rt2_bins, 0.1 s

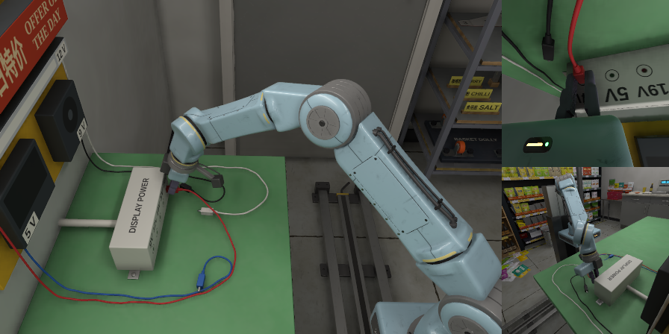R 641 -357 51, 35 -1 -94, 1 100 -1, 12. Camera 450 359 821, 0 -72 -70, -100 -2 1

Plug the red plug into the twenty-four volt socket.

0 129 128 128 128 128 128 255
